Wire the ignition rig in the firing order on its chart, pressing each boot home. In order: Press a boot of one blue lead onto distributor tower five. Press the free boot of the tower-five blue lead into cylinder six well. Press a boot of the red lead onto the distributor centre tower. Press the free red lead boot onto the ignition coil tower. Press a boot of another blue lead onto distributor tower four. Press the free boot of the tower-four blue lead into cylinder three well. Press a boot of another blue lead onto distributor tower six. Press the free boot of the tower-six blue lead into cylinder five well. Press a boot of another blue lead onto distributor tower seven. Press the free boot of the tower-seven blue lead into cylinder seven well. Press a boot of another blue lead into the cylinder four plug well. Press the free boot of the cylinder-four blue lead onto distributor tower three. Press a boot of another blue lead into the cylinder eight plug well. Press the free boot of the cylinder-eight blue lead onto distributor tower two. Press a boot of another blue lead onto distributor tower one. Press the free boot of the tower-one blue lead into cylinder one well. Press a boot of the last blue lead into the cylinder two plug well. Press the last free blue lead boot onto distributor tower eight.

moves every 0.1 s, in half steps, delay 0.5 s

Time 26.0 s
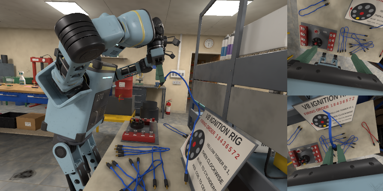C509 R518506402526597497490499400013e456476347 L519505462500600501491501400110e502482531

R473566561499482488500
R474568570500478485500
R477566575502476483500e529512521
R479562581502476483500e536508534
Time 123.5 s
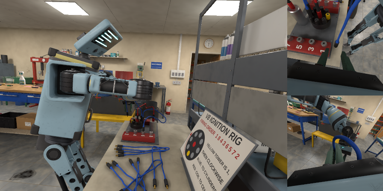C509 R456541542479519596585455527005e498517419 L469584554502575433401511509039e403510619

L498502484e513492494
hold
hold
L500498500500500500472
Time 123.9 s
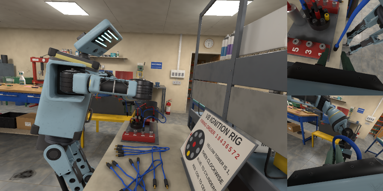C509 R456541541479519596585455527005e498517419 L468586548500575434401508509039e406510618

hold
hold
hold
hold
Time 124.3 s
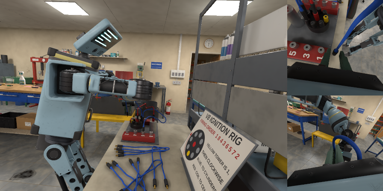C509 R456541542479519596585455527005e498517419 L468586545500575434401508509028e409509617

hold
R500500500500500500517
hold
hold
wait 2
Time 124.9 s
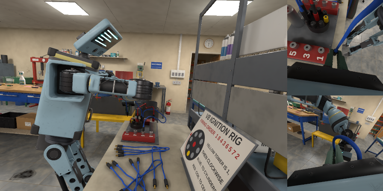C509 R456541542479519596585455527005e498517419 L468586545500575434401508509013e409509617

R500502500e499518496
Re498534494
Re496536493
Re494534493
R500500500500500500500e494536493
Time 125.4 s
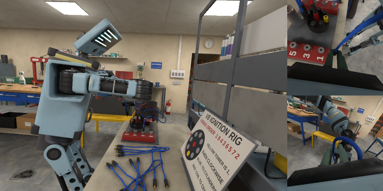C509 R456541541479519596585455527022e498517419 L468586545500575434401508509013e409509617

Re493540496
R500502500e493540496
Re488542495
Re486546495
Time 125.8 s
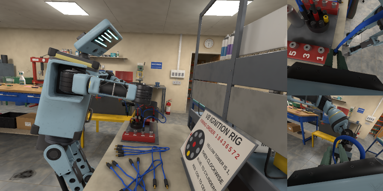C509 R456541541479519596585455527022e497523418 L468586545500575434401508509013e409509617

R500500500e485548498
R500504500498500501500e481556499
Re475558501
R498500499500498500500e472562504
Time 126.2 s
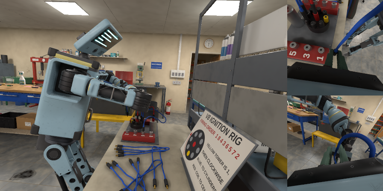C509 R456541542479518596585455527022e496531416 L468586545500575434401508509013e409509617

R500500494e473556499
R506494469493500498500e492516479
R512482445486500494500 L502498499
R515476427479500493500
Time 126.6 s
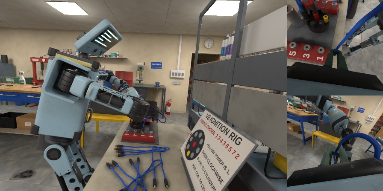C509 R456541542479519596585455527022e492542416 L468586545500575434401508509013e409509617

R517474420476500494500
R519474418474500497500
R521474419474502497500
R525476427476508494500
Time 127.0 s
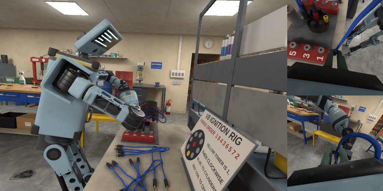C509 R457541539479521596585455528022e488551414 L468586545500575434401508509013e409509617

R527478434475516492500
R526480445473520493500
R525482456472522495500
R522484461470522498500
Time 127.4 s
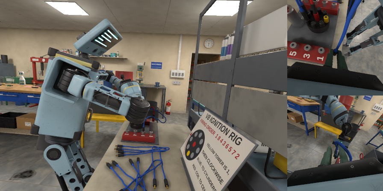C509 R461535522481538591583457536022e493535400 L468586545500575434401508509013e409509617

R520486461469522502500 L502496499
R521486463470524504500 L508478500498494501500
R521486463471524506500 L516464498496486501500
R519486464473524507500 L526464497497482503500
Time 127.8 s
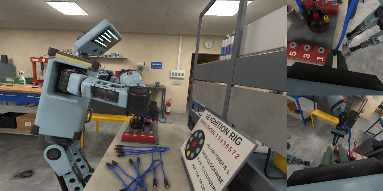C509 R467531507492555583584460535022e494522390 L468586545500575434401508509013e409509617

R517486464474524509500 L534472495497478503500
R519486464474522511500e497456505 L546484494495474504500
R520488466475524515500e495460504 L554494493492472502500
R518488466478524517500 L560500492492470502500
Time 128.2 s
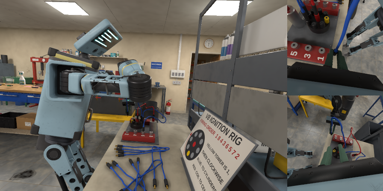C509 R472528498505573568590467528022e494509391 L469584545501575434401507507013e409509617

R516488467478524517500 L562502491494468502500
R518490466480524518500 L558508492494472502500
R520488466482524517500 L550510494496480501500
R519488464487518514500 L532520497498490501500
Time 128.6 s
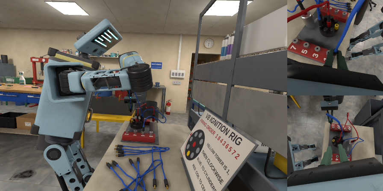C509 R476525490510586550596478517022e494499392 L477578544510573433401505490013e410507617

R518488466492512510500 L516528498
R511494478495506505500 L506520498
hold
hold
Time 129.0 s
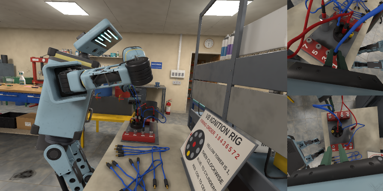C509 R480522483507594533600493501022e493494392 L490579542524570433405502468013e416507614

R499500502
hold
hold
hold
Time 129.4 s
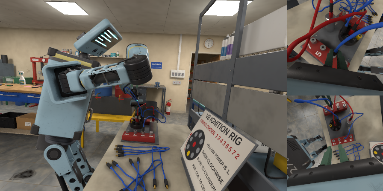C509 R484520476502597526600500491022e492493389 L495584542527569433407502464013e420510612

hold
hold
hold
L499508498
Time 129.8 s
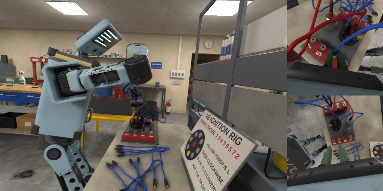C509 R484520476502597526600500491022e492493390 L495583542527569433407502464013e420510612

L500518494
L501522496
L501520498
L500518500
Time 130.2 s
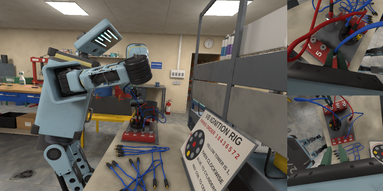C509 R484520476502597526600500491022e492493390 L495583542527569433407502464013e420510612

L500520500
L500524500
L499526498
hold
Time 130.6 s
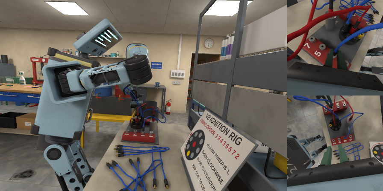C509 R484520476502597526600500491022e492493390 L495587541527569433407502464013e421512612

hold
L499508498
L499498498
hold
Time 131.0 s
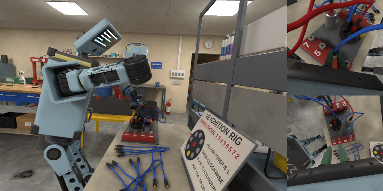C509 R484520476502597526600500491022e492493390 L495589541527569433407502464013e421514612

hold
hold
hold
R496490472499504502500 L499496498500500500510
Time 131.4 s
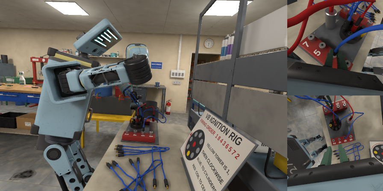C509 R484520476502597526600500491022e492493390 L495590541527569433407502464013e421514611

R492480442498508507500 L499494502500500500508
R489480422495516512500 L492480517
R488488418491524519500 L484466533
R488502427489526522500 L482452547
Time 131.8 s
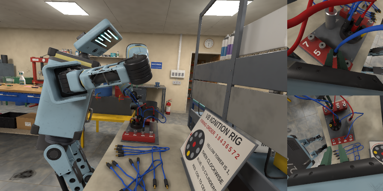C509 R484520476502597526600500491022e492493390 L495590541527570433407502464013e422514611

R491516436487526522500e474508451 L481446553
R493532444486526523500 L482442548
R492544450485528521500 L485436544
R495556458485528521500 L491430534502500501500
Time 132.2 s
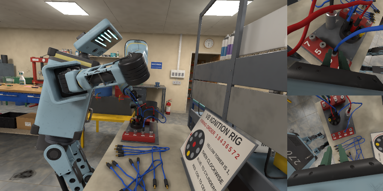C509 R483517463498597523598506482022e489493381 L494587543527570434407502464021e420512612

R497562468485526521500 L496428524507500504500e480462503
R497566474483526521500 L500426516510500506500e491456498
R497568476483526519500 L502424514512500505500
R498566478482526517500 L502422514512500505500
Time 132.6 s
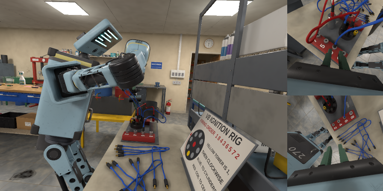C509 R481521450485598515590519461022e483495370 L490574554527570434407502464021e409508617

R496568478481526520500 L500424515512500507500
R499568480481526520500 L502422516514500506500
R499568480478524518500e499522498 L502422514514502505500
R498568478478524517500e500520500 L502424514512502505500
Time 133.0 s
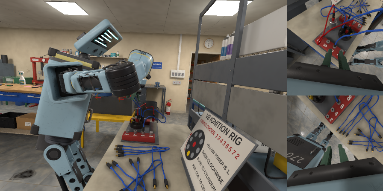C509 R480535442472596507576526441022e481502365 L489558560526574438407502464021e404500618

R498566478478524517500e501524502 L502426514512500505500
R496568478478522518500e503528503 L501436512
R496566478476522517500 L504446505504498501500
R498568478474522518500 L516462489505494503500
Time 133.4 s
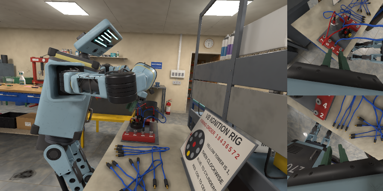C509 R479552437457590499556525421022e480509364 L489538564522582447407502464021e403490616

R498568478475520515500 L531466469507488504500
R497580476477518515500 L538470458510478506500
R497588474479516514500 L541468453510472508500e540446458
R496584478486510508500 L541466453510468508500
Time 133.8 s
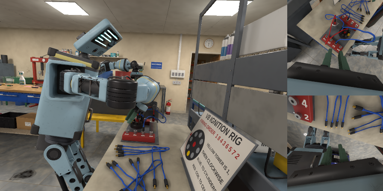C509 R478567432445583492538516409022e481515365 L490524566520585452407502464021e404484614

R498578486494504502500e501526510 L540466456513468509500
R500566494 L540464456513468509500
R499554498 L540466456511468509500
R499532498 L540470456510468512500
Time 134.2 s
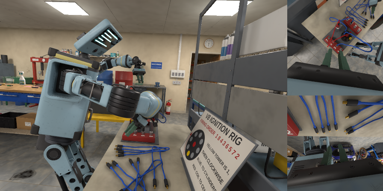C509 R478584427434573486523502403022e482523367 L497517558523589462413501450021e413474607

R502510499 L540466456507470510500
L534468459507478509500
L528476467504486505500
L516488481
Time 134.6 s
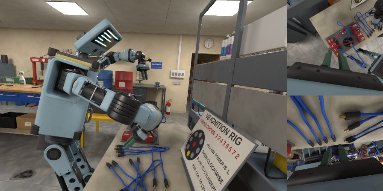C509 R477598425433572485522500402022e482527369 L505510549524594475426501432021e420465597

L505496496
hold
hold
R483516498499498504500
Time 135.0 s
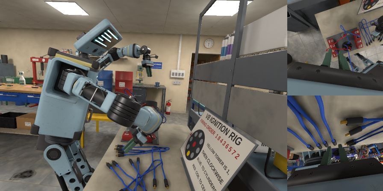C509 R477601425433573485522500402022e482529370 L513503540521597485441500419021e430458581

R468530496498498507500
R474534497
R489528499 L500500500
R496518499
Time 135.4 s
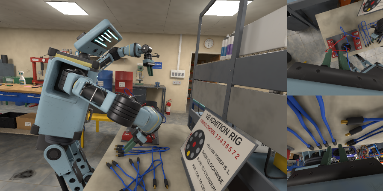C509 R477600425433573485522500402022e482529370 L515502539521597485442500418021e433457578

hold
R502500499500500500500
R502500499500500500478
hold
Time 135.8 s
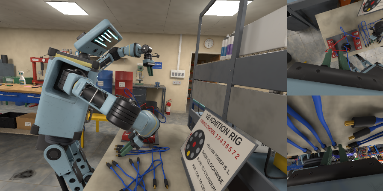C509 R473606424431570484522500403022e481532370 L515502539521597485442500418021e432457578

R500500500500500500500
hold
hold
hold
R509472502501500496500
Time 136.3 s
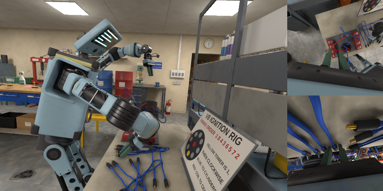C509 R472608424431570484523500403020e481533371 L515502539521597485442500418021e433457578

R518440503502500491500
R526418503503500487500e499452480
R530408504504500484500e499448480
R539402506504500484500e498450484
R545404506503500482500e499454488
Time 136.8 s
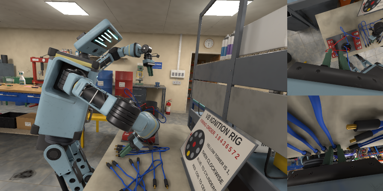C509 R473605424432571484523500403014e481532370 L515502539521597485442500418021e433457578

R552406506506500476500e497454488
R550410507506500469500e495456489
R552408508507500467500e493454490
R552408506507500467500
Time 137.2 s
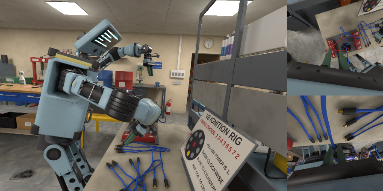C509 R479588425439578486522500403014e481524366 L515502539521597485442500418021e433457578

R552408506507500467500
R552408506507500467500
R550406507506500476500
R545404506504500484500
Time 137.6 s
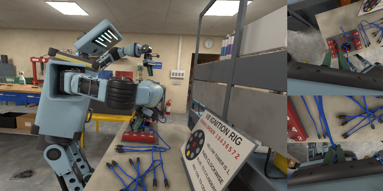C509 R490568427456589490522500403014e480514363 L515502539521597485442500418021e433457578

R539402508502498485500e505446517
R535400505503500482500e498434515
R532398504505500480500e491432511
R530400504505500480500e487432512
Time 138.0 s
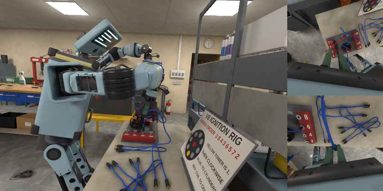C509 R502547428480598496522500403014e478505362 L515502539521597485442500418021e433457578

R533398505504500478500e485434514
R533398505504500478500e481432516
R533402505504500478500e486442518
R532398504506500478500e492454523
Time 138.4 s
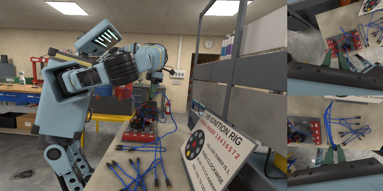C509 R510525430492600498523500403014e479494365 L515502539521597485442500418021e432457578

R532400504504500478500e495460526
R532406504503500481500e496462530
R526416503502500485500e493462529
R519442503
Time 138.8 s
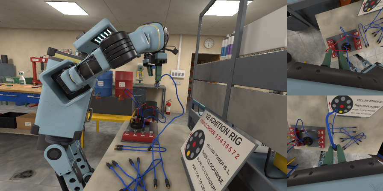C509 R518502431508600502523500403014e476479369 L515502539521597485442500418021e432457578

R509468502501500498500
hold
hold
R500500500
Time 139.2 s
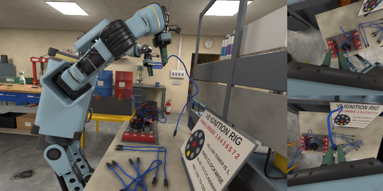C509 R525479432523597505523500403014e474467376 L515502539521597485442500418021e433457578

hold
hold
hold
hold
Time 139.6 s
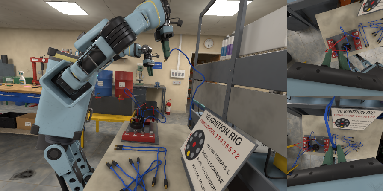C509 R526475432524597506523500403014e474465378 L515502539521597485442500418021e433457578

hold
R500500500499500498500
hold
hold
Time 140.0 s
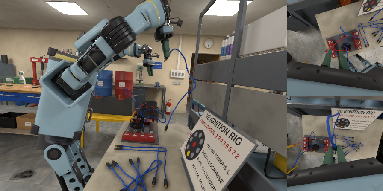C509 R526475432524597506523500403014e474465378 L515502539521597485442500418021e432457578

hold
hold
hold
hold
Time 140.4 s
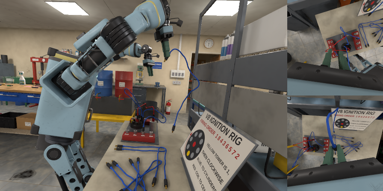C509 R526475432525597506523500403014e474465378 L515502539521597485442500418021e432457578

hold
hold
hold
hold
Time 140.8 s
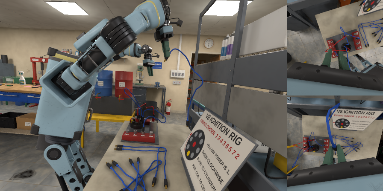C509 R527475432525597506523500403014e474465378 L515502539521597485442500418021e432457578

hold
hold
hold
hold
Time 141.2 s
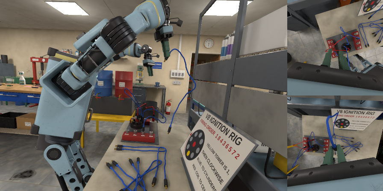C509 R526475432525597506523500403014e474465378 L515502539521597485442500418021e432457578

hold
hold
hold
hold
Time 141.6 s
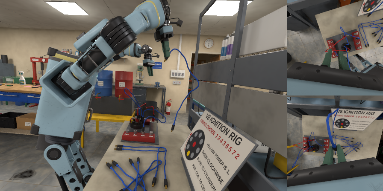C509 R526475432525597506523500403014e474465378 L515502539521597485442500418021e432457578

hold
hold
hold
hold
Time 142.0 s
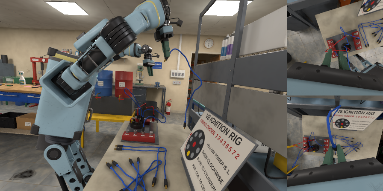C509 R526475432525597506523500403014e474465378 L515502539521597485442500418021e432457578

hold
hold
hold
hold
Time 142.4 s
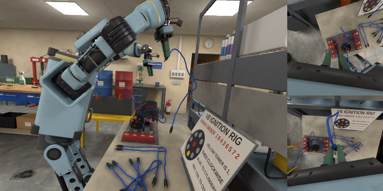C509 R526475432525597506523500403014e474465378 L515502539521597485442500418021e432457578

hold
hold
hold
hold
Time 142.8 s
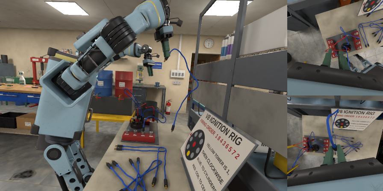C509 R526475432525597506523500403014e474465378 L515502539521597485442500418021e432457578

hold
hold
hold
hold
